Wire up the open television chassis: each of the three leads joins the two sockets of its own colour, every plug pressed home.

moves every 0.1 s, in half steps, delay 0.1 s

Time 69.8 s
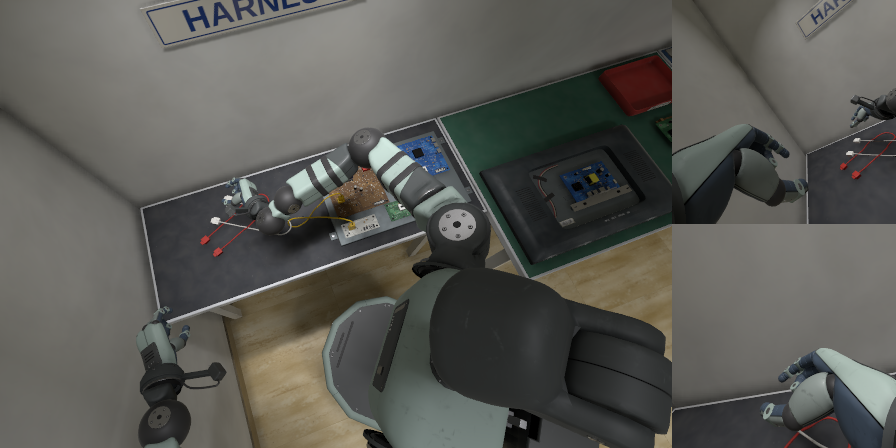C570 R426719353418556511513499599021t513516604i513562605m505537563r492534556e520669358 L424674264497587550563540434021t513484604i513437605m505463562r492466555e461628157

R494568490489524487500
R497546494495514493500
R499516497
hold
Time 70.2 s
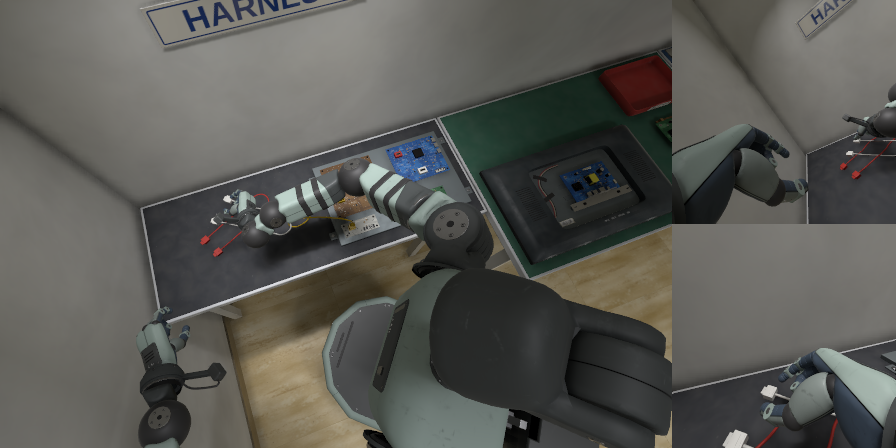C570 R424731351426564520529503596021t513516604i513562605m505537563r492534556e515681347 L424674264497587550563540434021t513484604i513437605m505463562r492466555e461628157

hold
hold
hold
hold
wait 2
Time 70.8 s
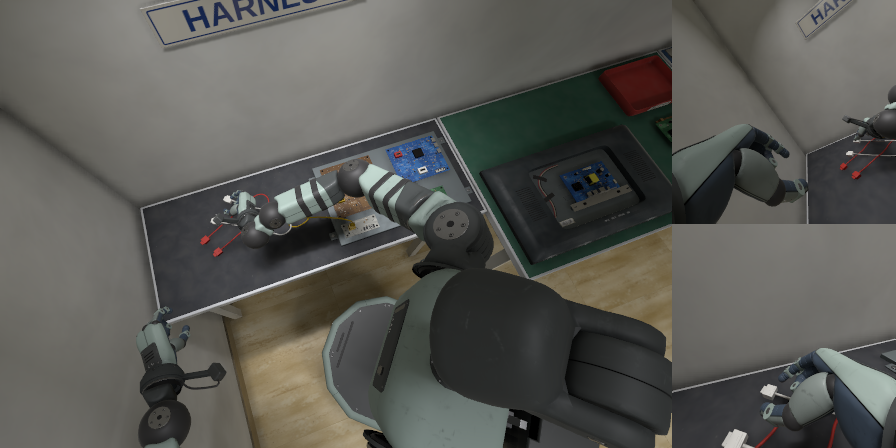C570 R424732352426564521529503596021t513516604i513562605m505537563r492534556e515681347 L424674264497587550563540434021t513484604i513437605m505463562r492466555e461628157

R504496500 L504498502
hold
hold
hold
R495502518t500498500i500502500
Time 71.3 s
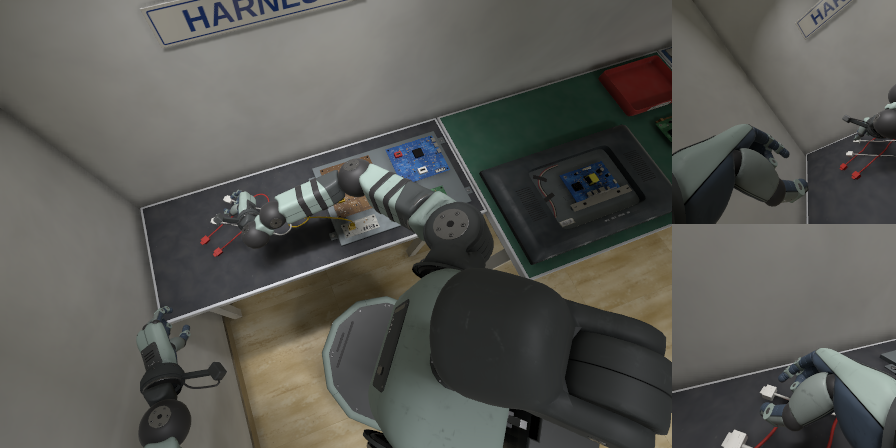C570 R424732352426564521529503596021t513516604i513562605m505537563r492534556e515681347 L424674264497587550563540434021t513484604i513437605m505463562r492466555e461628157

R487506536
R486516542
R488526534498500499500
R494536524
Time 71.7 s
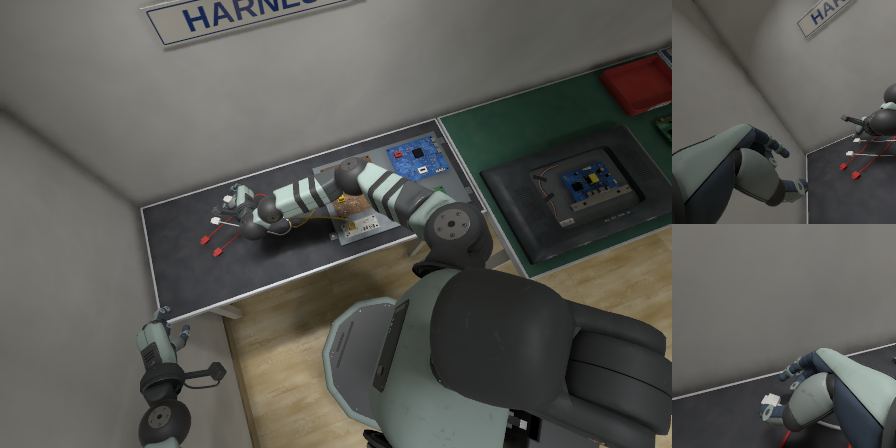C570 R421734358426564521529503596024t513515604i513564605m505537563r492534556e513679347 L424674264497587550563540434021t513484604i513437605m505463562r492466555e461628157

R497538514
R502526505
hold
hold
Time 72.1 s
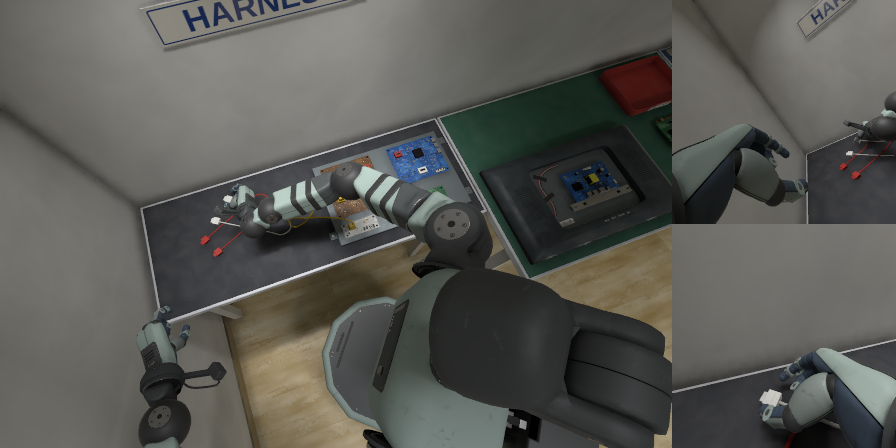C570 R420741361426565520529504596024t513515604i513564605m505537563r492534556e511680345 L424674264497587550563540434021t513484604i513437605m505463562r492466555e461628157

hold
R503502499
R501506498
R500508496500502500500
R502510496
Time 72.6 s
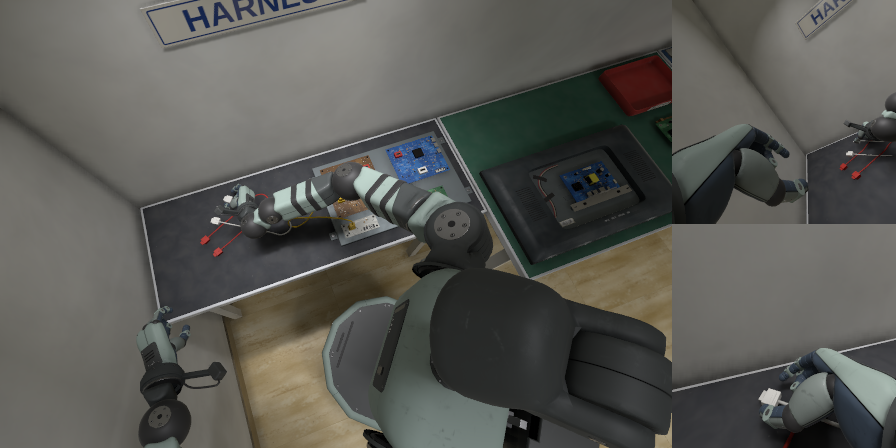C570 R421742361426565520529504596024t513515604i513564605m505537563r492534556e511680345 L424674264497587550563540434021t513484604i513437605m505463562r492466555e461628157

R504510497
R503510499
R503510499
R502510501
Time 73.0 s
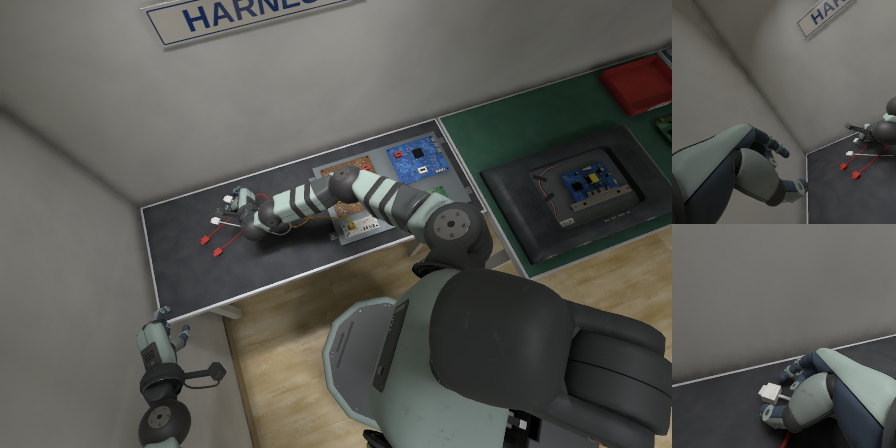C570 R420744360427565521530504595024t513515604i513564605m505537563r492534556e510681343 L424674264497587550563540434021t513484604i513437605m505463562r492466555e461628157

R503508499
R503506499
R503508499
R503498499
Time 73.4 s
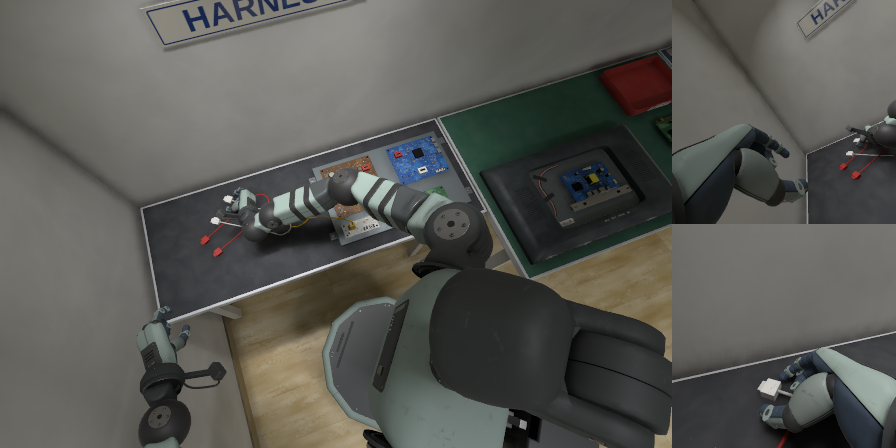C570 R420746360427565521530504595024t513515604i513564605m505537563r492534556e510682342 L424674264497587550563540434021t513484604i513437605m505463562r492466555e461628157

hold
hold
R502498501
hold
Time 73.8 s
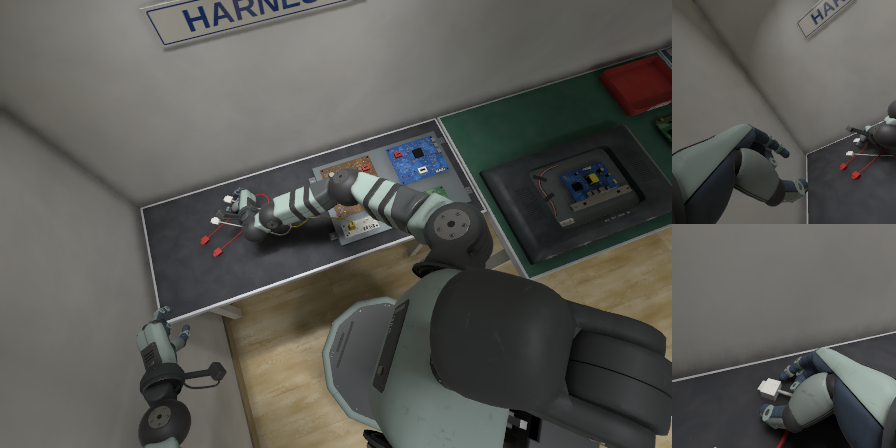C570 R420746360427565521530503595024t513515604i513564605m505537563r492534556e510682342 L424674264497587550563540434021t513484604i513437605m505463562r492466555e461628157

hold
R501500503
R500500504499500497500t500502500i500499500
Rt500505500i500495500
hold
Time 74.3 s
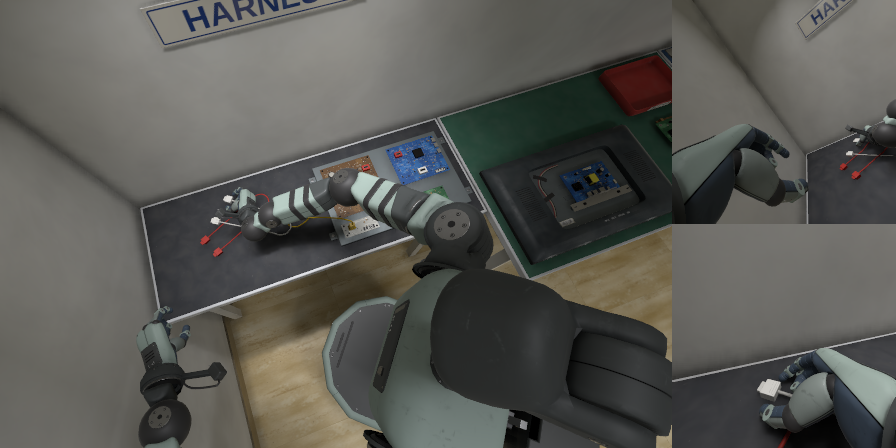C570 R420746361427566521530503595023t513515604i513564605m505537563r492534555e510682342 L424674264497587550563540434021t513484604i513437605m505463562r492466555e461628157

Ri500495500
Rt500503500i500495500
Rt500503500i500495500
Ri500495500
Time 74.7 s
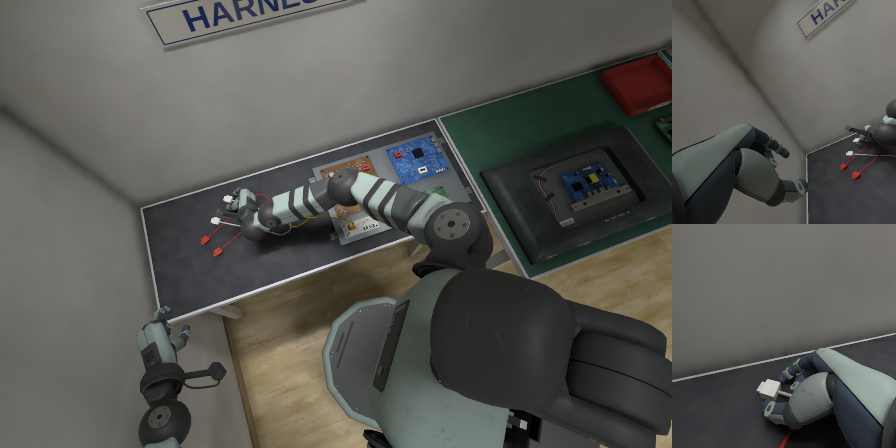C570 R420746361428566521530503595017t513519604i513560605m505537563r492534555e510682342 L424674264497587550563540434021t513484604i513437605m505463562r492466555e461628157

Rt500503500i500495500
Rt500503501i500494500
Rt500503501i500494500
Rt500499500i500497499
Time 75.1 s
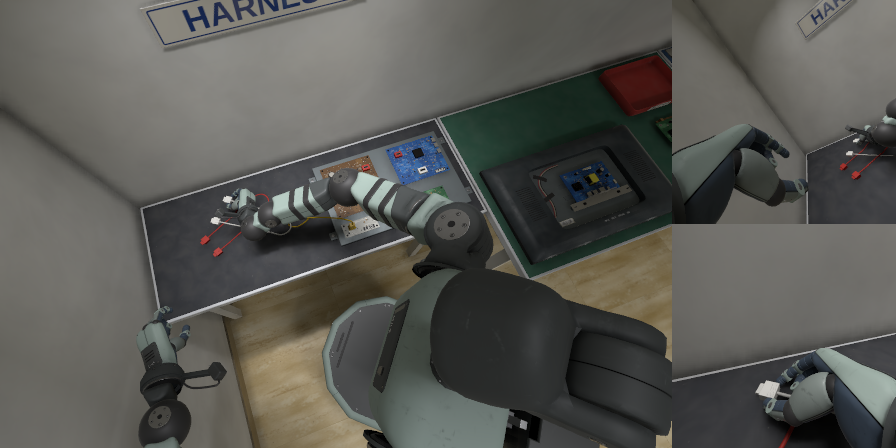C570 R420746361428566521530503595011t513522605i513555606m505537563r492534555e510682342 L424674264497587550563540434021t513484604i513437605m505463562r492466555e461628157

Rt500506499i501491498m500500499r500500499
Rt501512497i502486496m500500497r500500498
Rt501512497i502488497
Rt501512497i502487496m500500497r500500498
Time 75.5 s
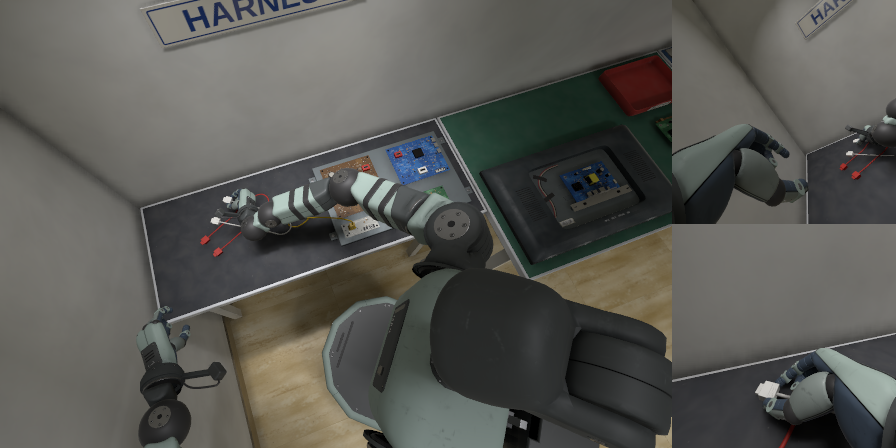C570 R420746361428566521530503595010t513523605i513553606m506537561r492534554e510682342 L424674264497587550563540434021t513484604i513437605m505463562r492466555e461628157

Rt500508498i500492498m500500497r500500498
Ri500492498r500500498
Rm500500497r500500498
Rt500509498i501491497r500500498
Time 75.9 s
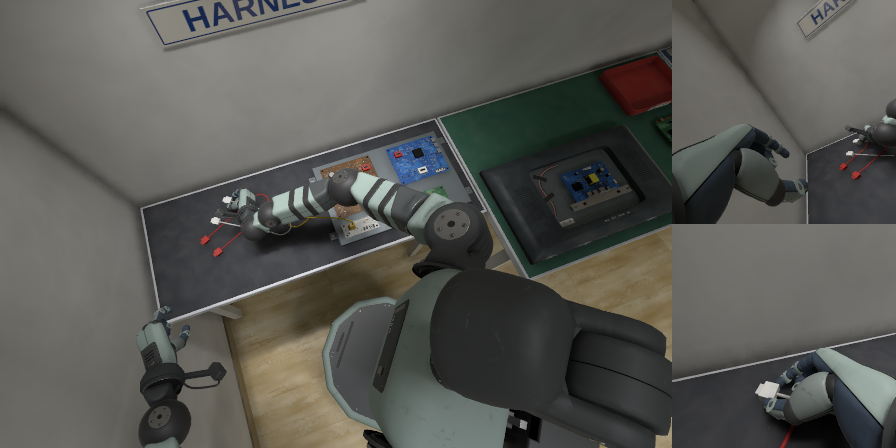C570 R420746361427566521530503595010t513523605i513553606m506537558r492534552e509682342 L424674264497587550563540434021t513484604i513437605m505463562r492466555e461628157

R504498500t501511497i502489496m500500497r500500498
R508478498t501512497i502487496r500500498
R513456498t501511497i501489497m500500498r500500498
R515442497t501508498i501492498r500501498
R518442496r500501499
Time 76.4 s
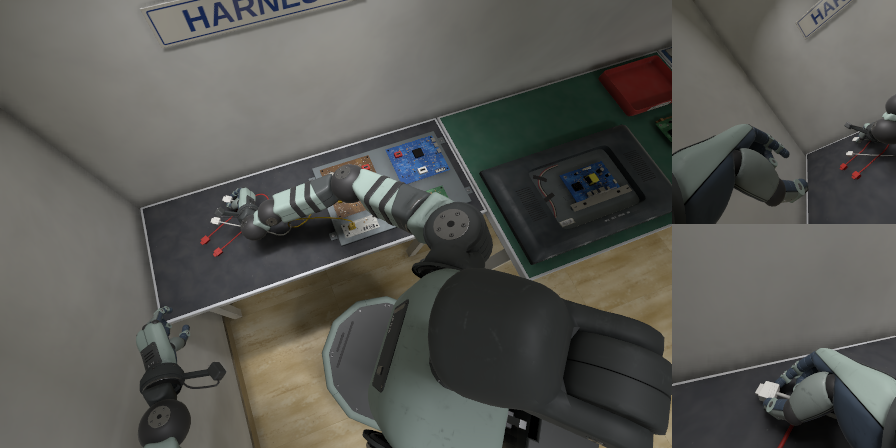C570 R421742360428566521530503595010t512523605i513553606m506537554r492534549e511681345 L424674264497587550563540434021t513484604i513437605m505463562r492466555e461628157

R516444495m500500501r500501500
R515444497
R515444497
R515444497
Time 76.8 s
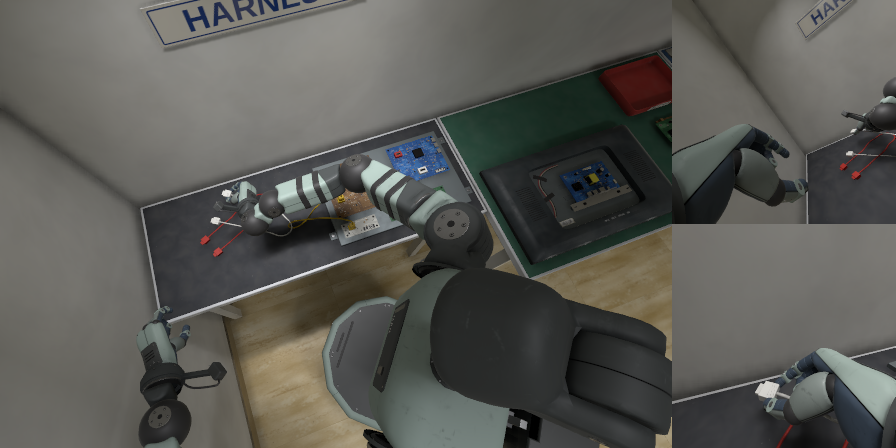C570 R424732360427566521530503595010t512523605i513553606m506537554r492535548e516679350 L424674264497587550563540434021t513484604i513437605m505463562r492466555e461628157

R516446495
R515448497
R512466500
hold
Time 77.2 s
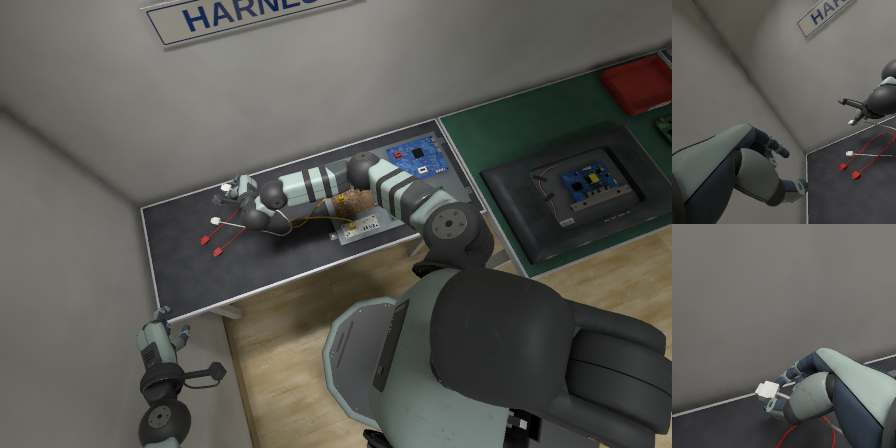C570 R427719359427566520530503595010t512523605i513553606m506537555r492535549e520681352 L424674264497587550563540434021t513484604i513437605m505463562r492466555e461628157

hold
hold
R501498498
hold
R502498496
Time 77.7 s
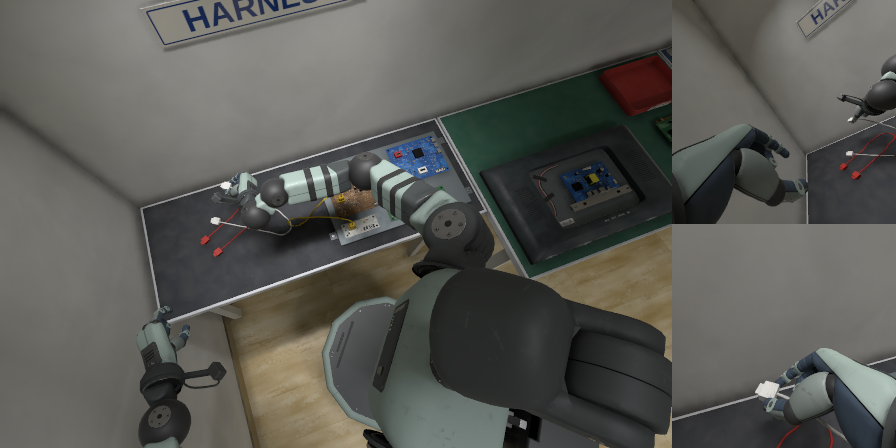C570 R428717359427566521530503595010t512523605i513553606m506537555r492535549e521681352 L424674264497587550563540434021t513484604i513437605m505463562r492466555e461628157

hold
hold
hold
B497500498
B488501494
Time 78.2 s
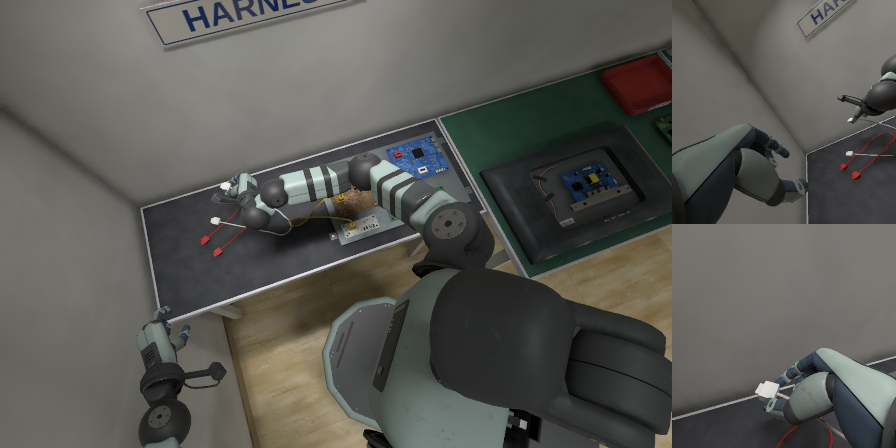C570 R428717359427566521530503595010t512523605i513553606m506537555r492535549e520681352 L424674264497587550563540434021t513484604i513437605m505463562r492466555e461628157

B474502487
B461504480
B450505474
B442506470
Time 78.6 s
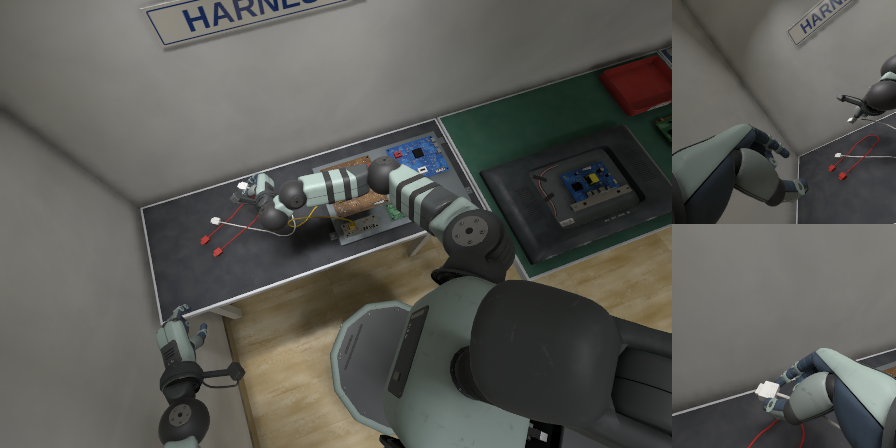C570 R439718359428566523533503594010t512523605i513553606m506537555r492535549e533681349 L432674265499587550561540431021t513484604i513437605m505463562r492466555e467628156

B437506468
B436507467
B438507468
B443506470
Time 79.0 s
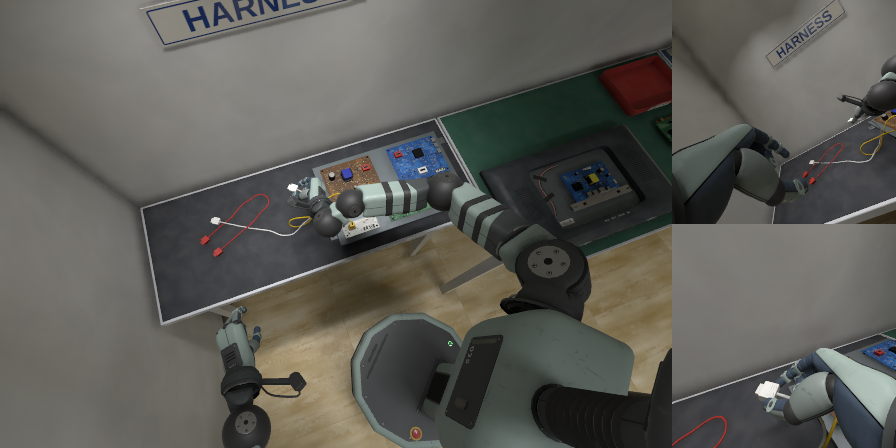C570 R479717357431566531543503590010t512523605i513553606m506537555r492535549e566681339 L462673264504587550553540426021t513484604i513437605m505463562r492466555e482628153

B451505474
B461504479
B473503486
B486501493
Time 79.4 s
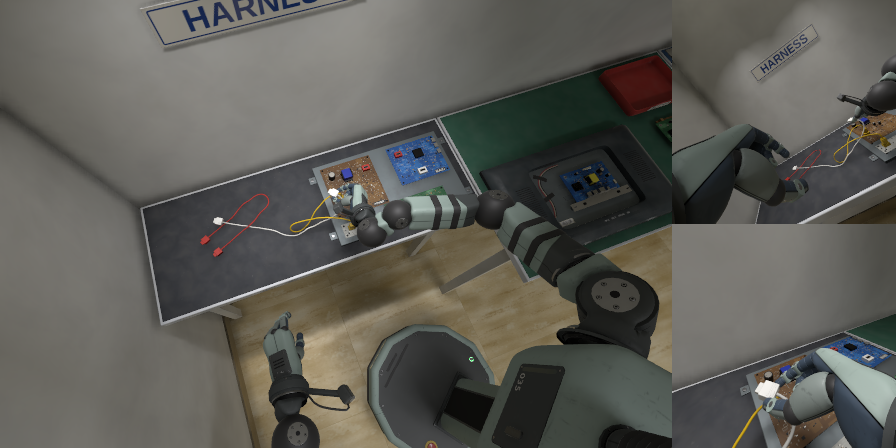C570 R505717353433565535549503587010t513523605i513553606m506537555r492535549e592681328 L482673261507587549548541422021t513484604i513437605m505463562r492466555e494628149

hold
hold
hold
hold
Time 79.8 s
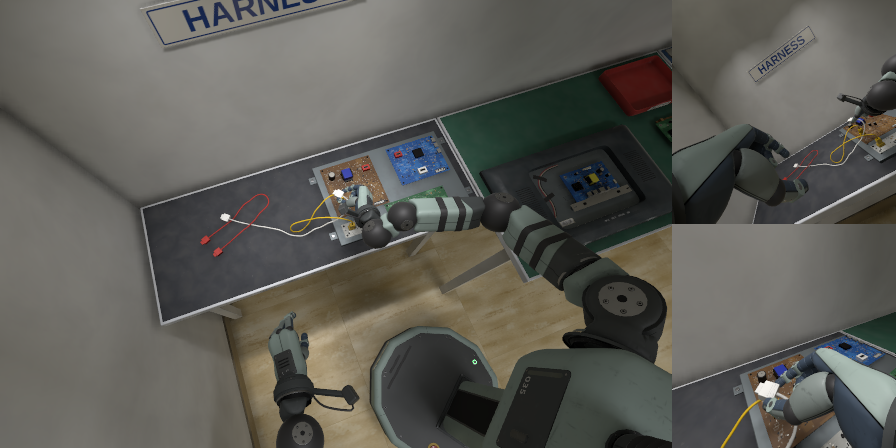C570 R507718353434566536550503587010t513523605i513553606m506537555r492535549e596681326 L482674262508587549547540422021t513484604i513437605m505463562r492466555e496628149

hold
R510490499504490493500 L506496497
R512486502506480485500
R516488504507474479500
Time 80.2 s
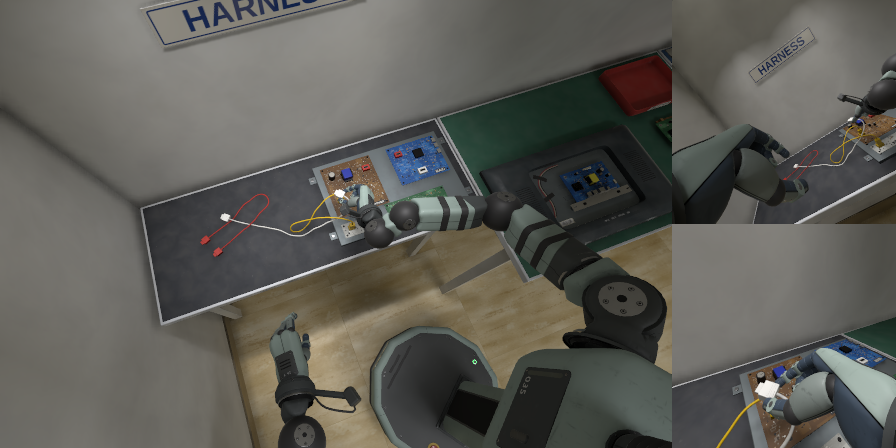C570 R508717352434567534546500589010t513523605i513553606m506537555r492535549e597681326 L483673261508587549547541422021t513484604i513437605m505463562r492466555e496628148

R520492504508470477500
R521492503510470478500
R521492503510470478500
R520494502511470476500
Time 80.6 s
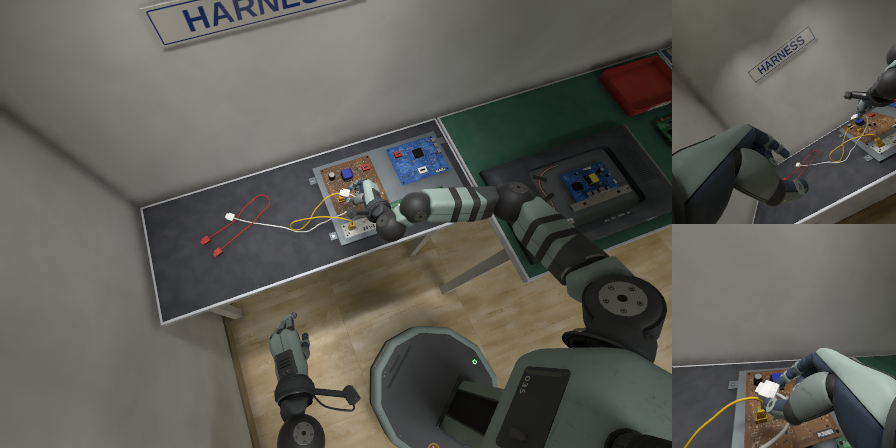C570 R512715353440576525525488596010t513523605i513553606m506537555r492535549e603677330 L483674261508587549547540422021t513484604i513437605m505463562r492466555e496628149

R520496502512470477500
R520496502512472477500
R520496502512472477500
R520496502512470477500
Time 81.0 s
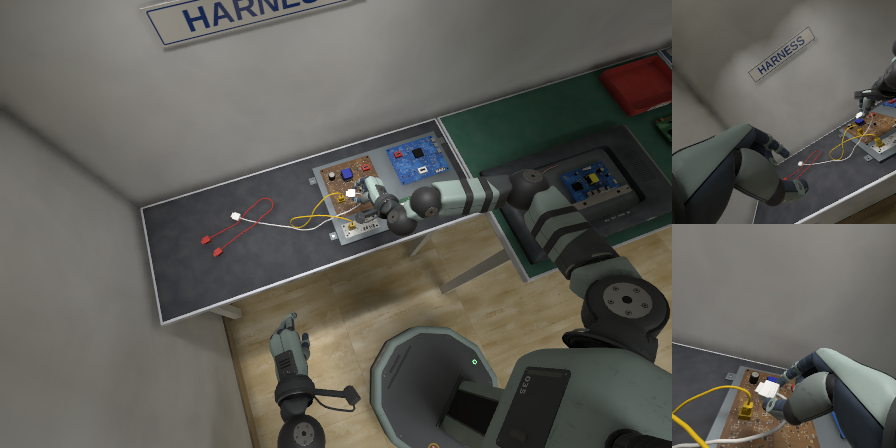C570 R516715353449584520502478597010t513523605i513553606m506537555r492535549e608670334 L483674261508587549547540422021t513484604i513437605m505463562r492466555e496628149

R521496503511470479500
R522496501511470479500
R521498500514472478500
R521498500514472478500
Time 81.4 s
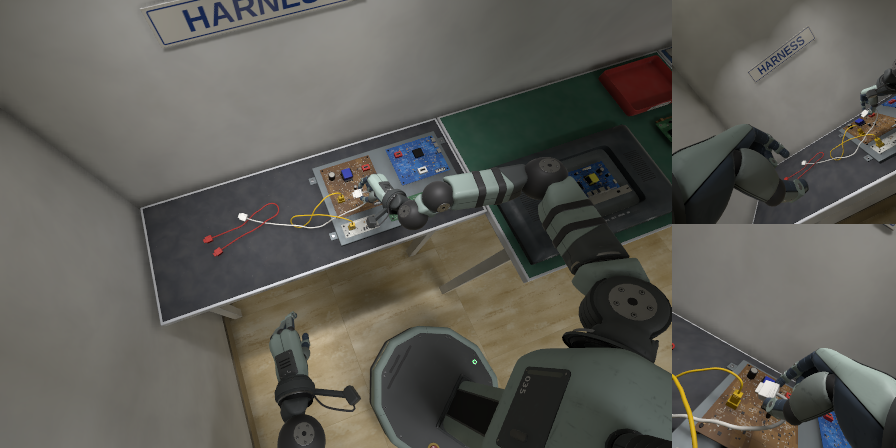C570 R520715354457589518480472594010t513523605i513553606m506537555r492535549e613662337 L483674261508587549547540422021t513484604i513437605m505463562r492466555e496628149

R521498500514470478500
R522496501513470480500
R523496499513470480500
R523498499515470481500
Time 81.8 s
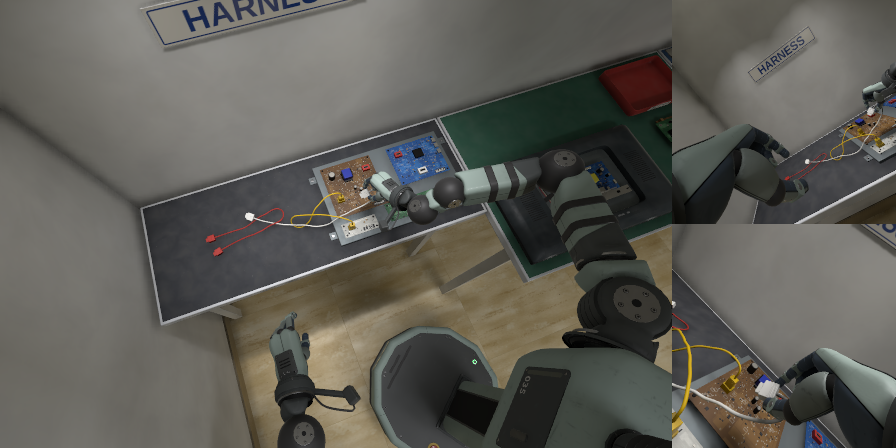C570 R525715354468593519456467584010t513523605i513553606m506537555r492535549e619657339 L483674261508587549547540422021t513484604i513437605m505463562r492466555e496628149

R522498498516470479500
R523498499516470479500
R523498499515470481500
R523498499517470482500
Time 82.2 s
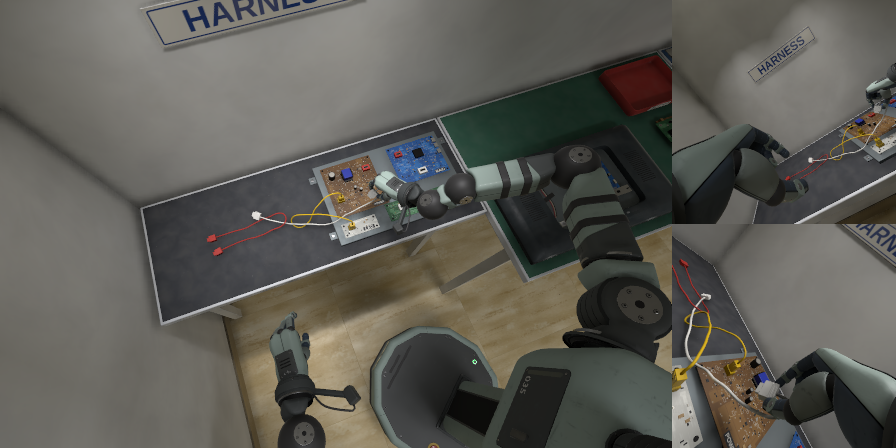C570 R530715354479595524431468565010t513523605i513553606m506537555r492535549e624653339 L483674261508587549547540422021t513484604i513437605m505463562r492466555e496628149

R525498500517470482500
R526500498516470484500
R526500498516470484500
R526498498518470485500e528500495
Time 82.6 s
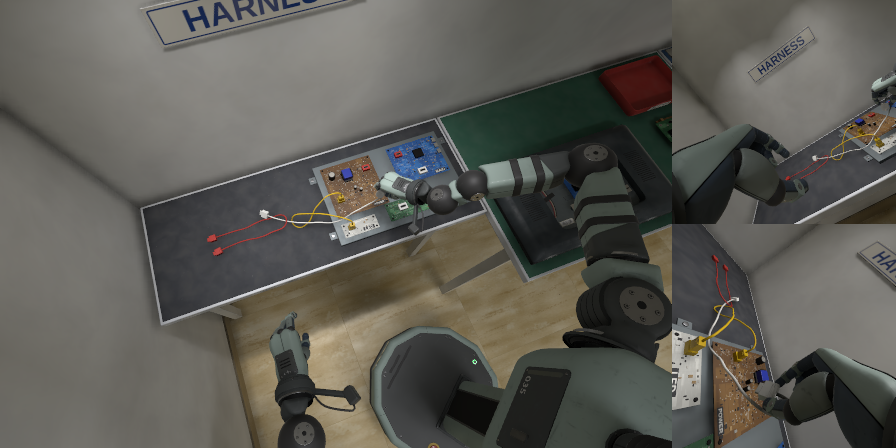C570 R535715355484594530417471547010t513523605i513553606m506537555r492535549e631651339 L483674261508587549547540422021t513484604i513437605m505463562r492466555e496628149

R526498498518468485500
R526500498518468485500
R526500498519468485500
R527502496518468487500t499508499m500500501r500500501
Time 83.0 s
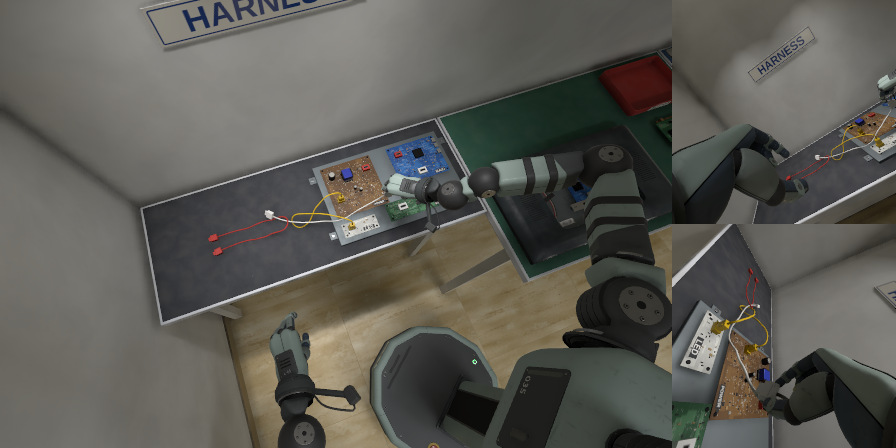C570 R540715355487591538406476523010t513523605i513553606m506537555r492535549e637650338 L483674261508587549547540422021t513484604i513437605m505463562r492466555e496628149

R529504497518468487500
R529506497520468488500
R529508497521468491500
R529510497520468493500
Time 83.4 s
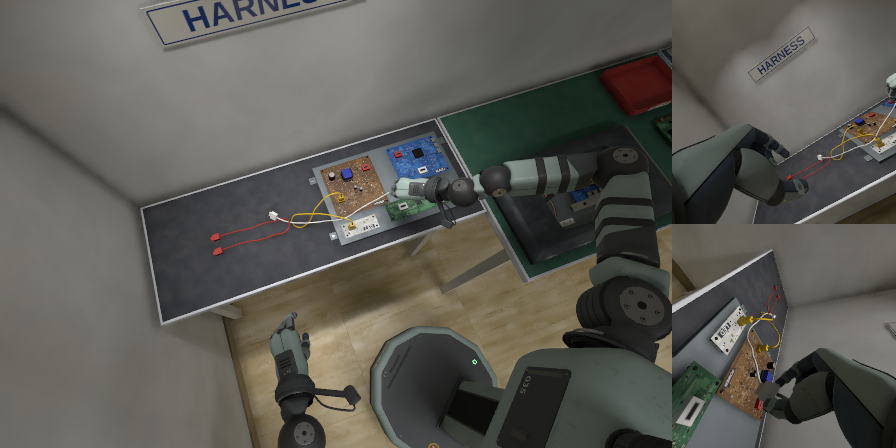C570 R546716355484586549401485495010t512523605i513553606m506537556r492535550e643649336 L483674261508587549547540422021t513484604i513437605m505463562r492466555e496628149

R527512496520468493500
R530518496520468493500
R528522495519470494500
R518514496514482496500t502508498
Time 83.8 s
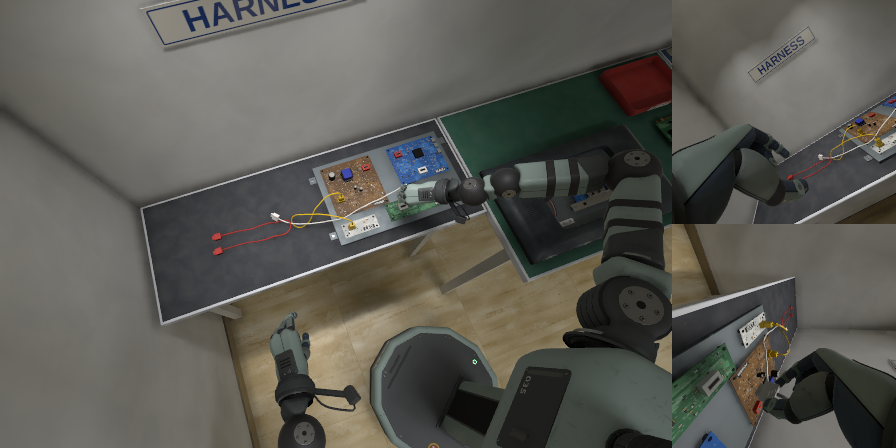C570 R552719355476579556405492470010t511523605i513553606m506537556r492535550e649649334 L483674261508587549547540422021t513484604i513437605m505463562r492466555e496628149

R507504499505494498500
hold
hold
hold
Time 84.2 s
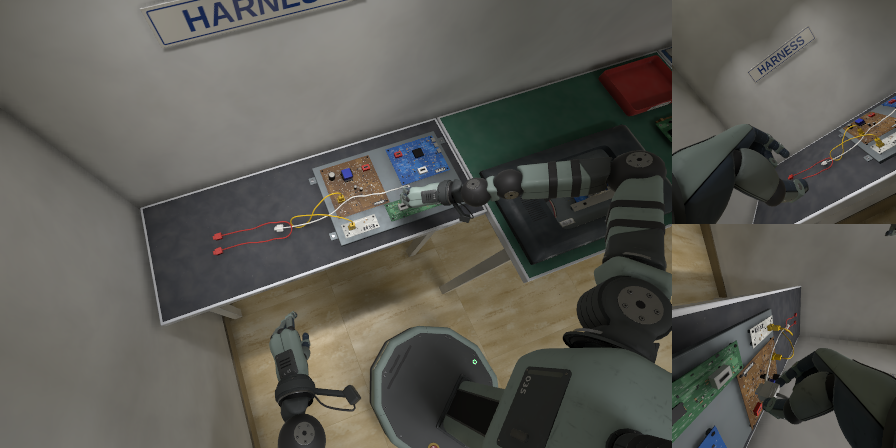C570 R553721355474577557407494465010t513523605i513553606m506537556r492535550e651649333 L483674261508587549547540422021t513484604i513437605m505463562r492466555e496628149

hold
hold
R506512494
R507524490501498498500
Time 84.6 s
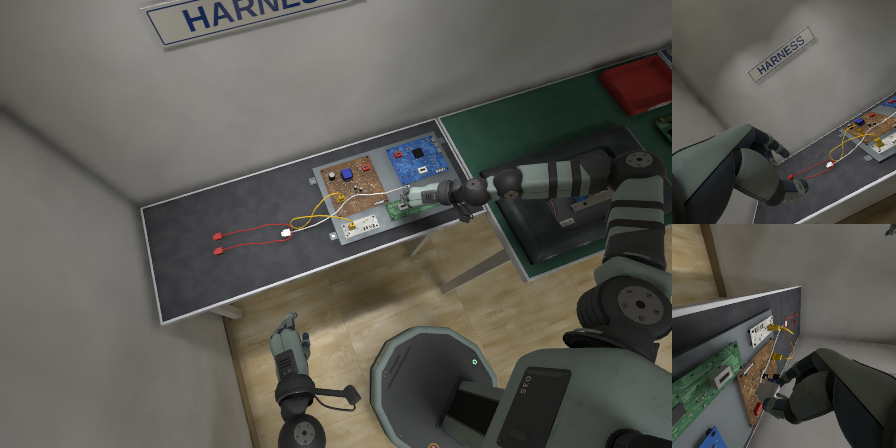C570 R553721355474578557407494465010t513523605i513553606m506537556r492535550e651649333 L483674261508587549547540422021t513484604i513437605m505463562r492466555e496628149

R509532491
R506530494501498498500
R506532494
R503530495
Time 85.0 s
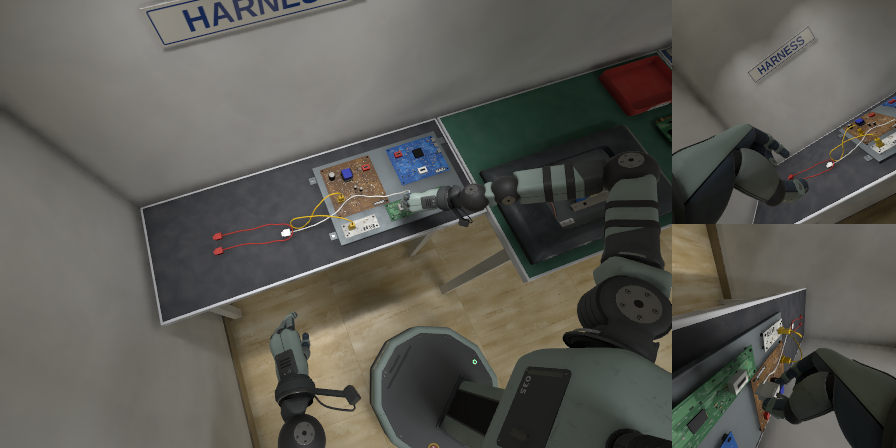C570 R554728353474578557407496463010t513523605i513553606m506537556r492535550e649650334 L483674261508587549547540422021t513484604i513437605m505463562r492466555e496628149

R502520496
hold
R501498498
hold
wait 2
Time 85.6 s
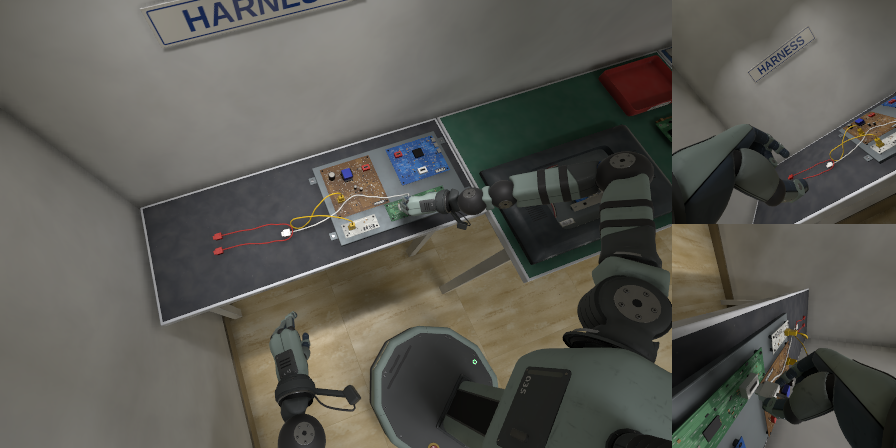C570 R555731353474578557407496463010t513523605i513553606m506537556r492535550e647652335 L483674261508587549547540422021t513484604i513437605m505463562r492466555e496628149

hold
hold
R500498500
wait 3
R499502497t500509497
R496508498501500498500t500510497i501491497m500500499r500500499
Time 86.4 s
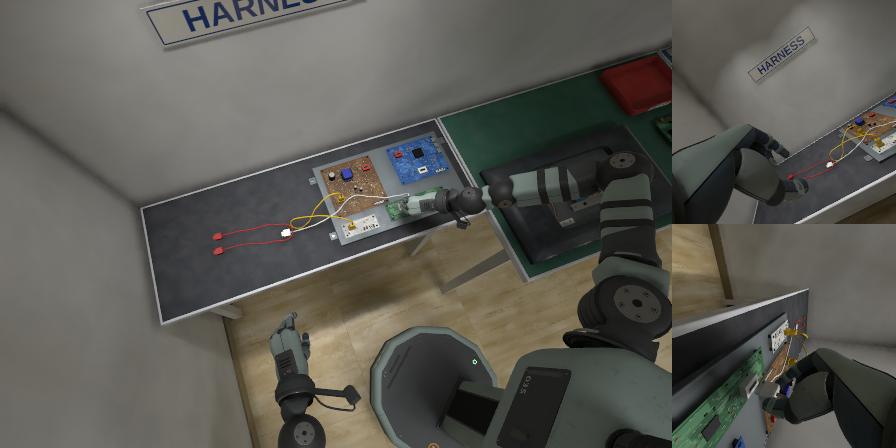C570 R554731353474578557407496463010t513523605i513553606m506537556r492535550e647652335 L483674261508587549547540422021t513484604i513437605m505463562r492466555e496628149

R496514498
R498512499
R501508498
R501504498
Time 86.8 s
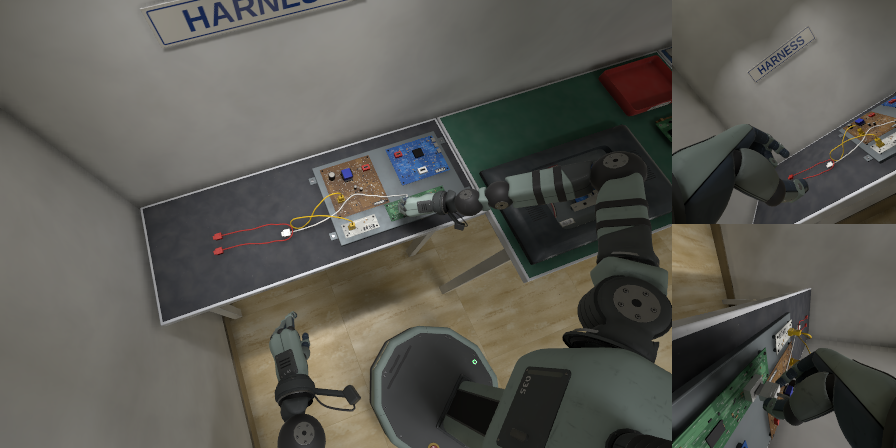C570 R554734353475578558407497463010t512523605i513553606m506537555r492535549e645653335 L483674261508587549547540422021t513484604i513437605m505463562r492466555e496628149

R503506499t501510498i502490498m500500499
R503506499t502512497i502488497r500501499
Rt502513497i502487496m500501498
Rt502515496i502485495
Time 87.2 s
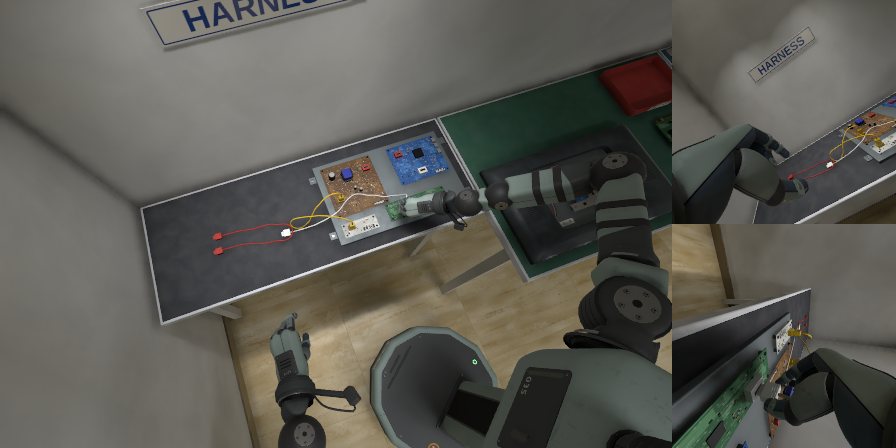C570 R554734353474577558407496463009t511523604i513553606m506537554r492536548e645653335 L483674261508587549547540422021t513484604i513437605m505463562r492466555e496628149

Rt503517495i503484494r500500499
Rt503518495i503483494
hold
R505504498t504518495
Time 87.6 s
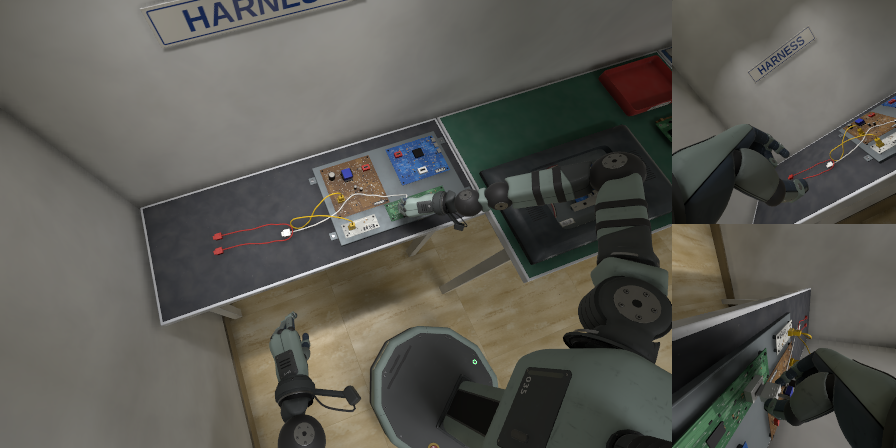C570 R554734353474577558407496463010t511523604i513552606m506538553r492536547e645653335 L483674261508587549547540422021t513484604i513437605m505463562r492466555e496628149

R508502498
hold
R505500498
hold
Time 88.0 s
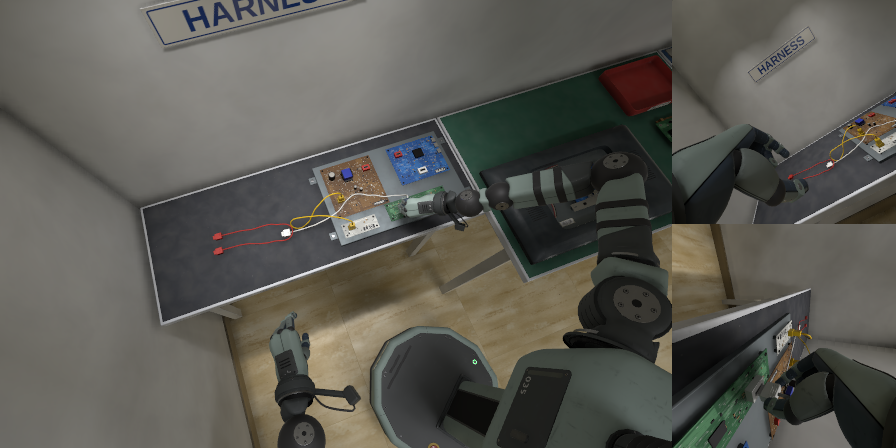C570 R554734353474578558407497463009t512524605i513552606m506538553r492536547e645653335 L483674261508587549547540422021t513484604i513437605m505463562r492466555e496628149

R503500499
Rt503516495i503484494
Rt503518495i503483494
hold
hold
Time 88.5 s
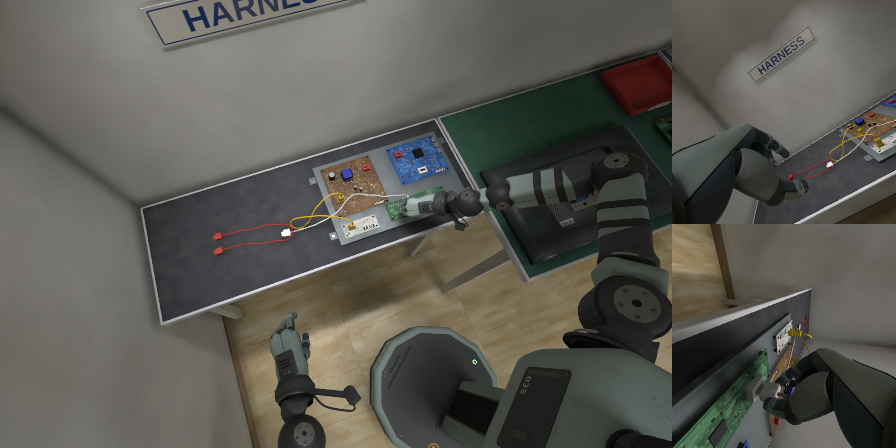C570 R554734353475578558407497463009t512523605i514552606m506538553r492536547e646653335 L483674261508587549547540422021t513484604i513437605m505463562r492466555e496628149

Rt502515496i501485495
Rt502514496i501486495
R500498500492502498500t502513496i501487496
R499496502480502491500t503512497i502488497
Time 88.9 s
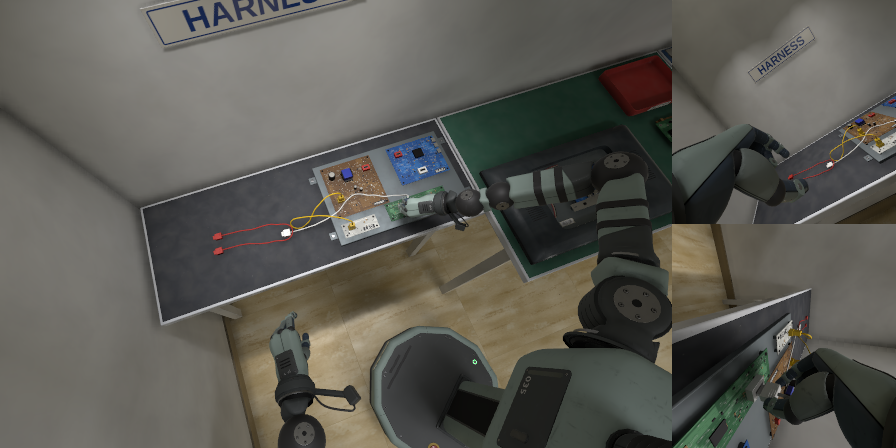C570 R554734353475578557407497463010t512524605i513553606m506538553r492536547e646653335 L483674261508587549547540422021t513484604i513437605m505463562r492466555e496628149

R497496505470504488500i502489497
R497496505468504487500t502508498i501492498
R498498504466504486500t501506499i501494498m500499502r500500501
R498500504466504488500i501493498m500499503r500499502
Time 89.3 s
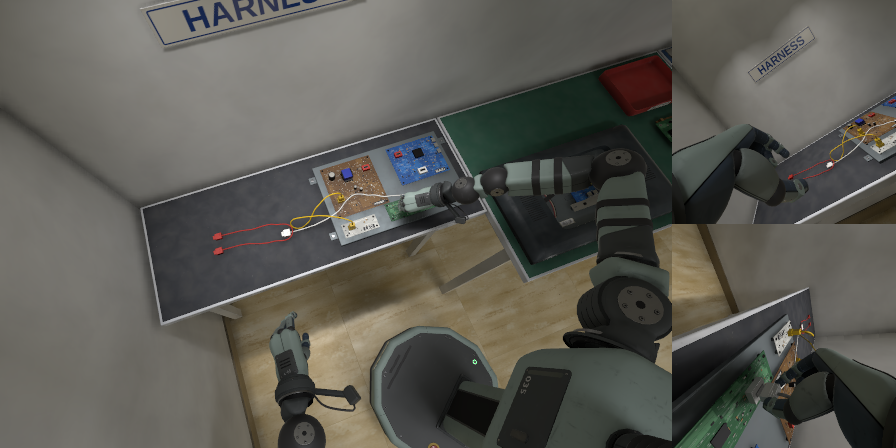C570 R554734353483590541406497467010t513523605i513553606m506538553r492536547e644651336 L483674261508587549547540422021t513484604i513437605m505463562r492466555e496628149

R498500504466504488500r500499503
R500498504466504486500m500500502
R499498502474502488500t502508498
Rt502507498
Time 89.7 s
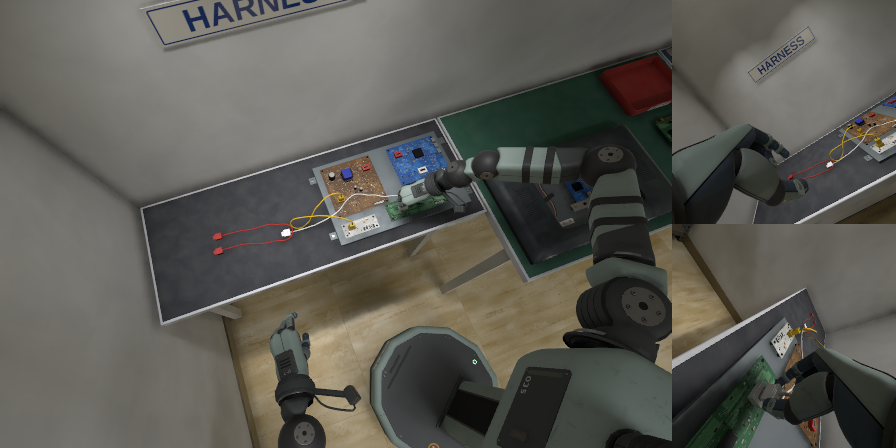C570 R554734354493598518405499470010t513523605i513553606m506537556r492535550e638650338 L483674261508587549547540422021t513484604i513437605m505463562r492466555e496628149

Rm500500501
R503500499500500500500
Rt501507499
R501500498t500507499
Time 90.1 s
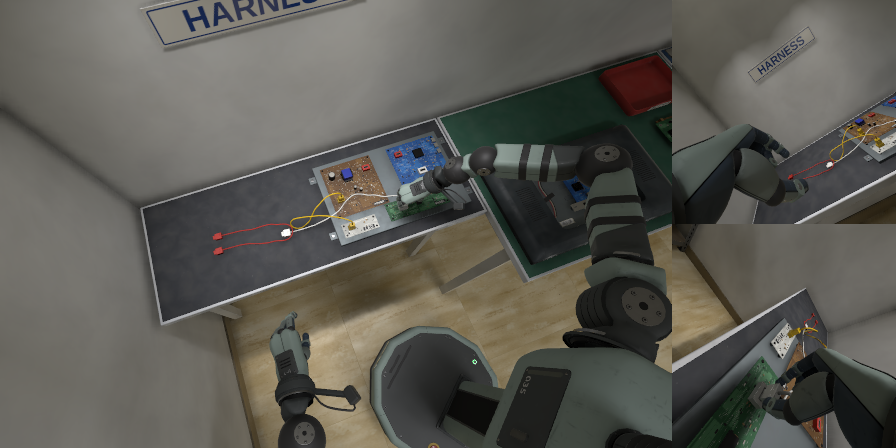C570 R554734354494599515405499470010t513523605i513553606m506537556r492535550e637650338 L483674261508587549547540422021t513484604i513437605m505463562r492466555e496628149

Rr500500501
R501500498497498501500t501512497i502488497r499500500
R500500500496496500500t502517495i503484495m500500498r500500499
R500502500496496498500t502520494i503481493r500500498
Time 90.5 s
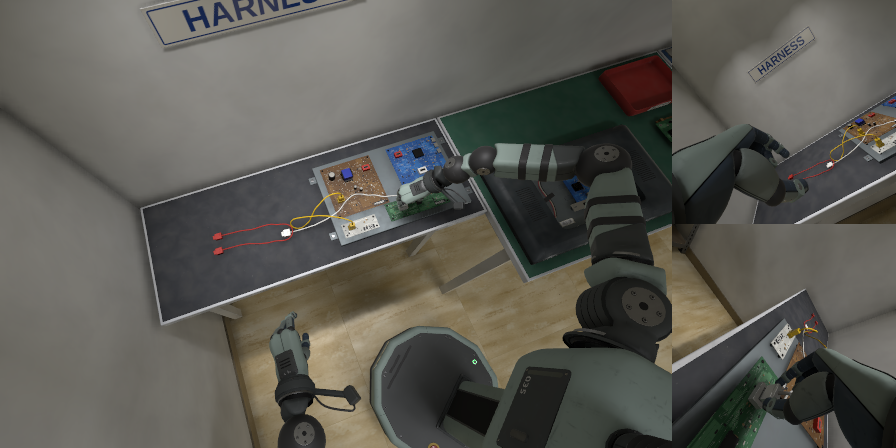C570 R554734354494599514405498469010t513523605i513553606m506537557r491535550e636650338 L483674261508587549547540422021t513484604i513437605m505463562r492466555e496628149

Rt502522492i503479491m500500498
R501502498t503523491i504477490m500500498r500501498
Rt503526490i505475489
R501502498m500501498
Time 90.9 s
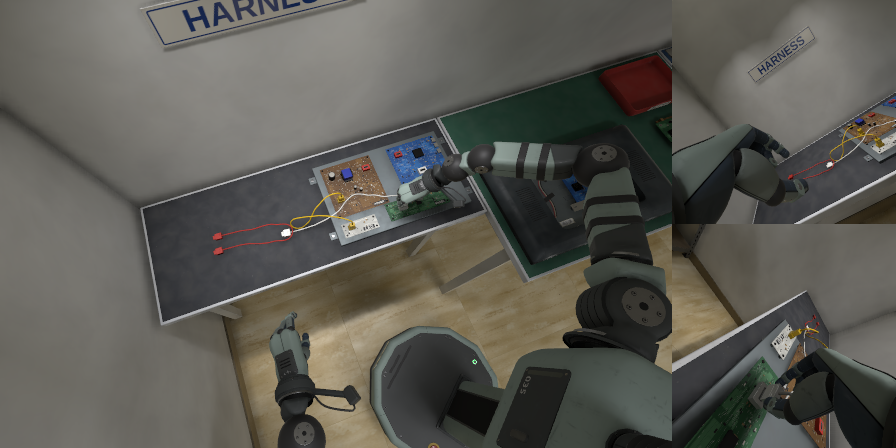C570 R554734354495599513405499468009t512524604i513552606m506537554r492535548e635650338 L483674261508587549547540422021t513484604i513437605m505463562r492466555e496628149

Rr500501499
hold
hold
R503504499500506500500
R504508500500518500500
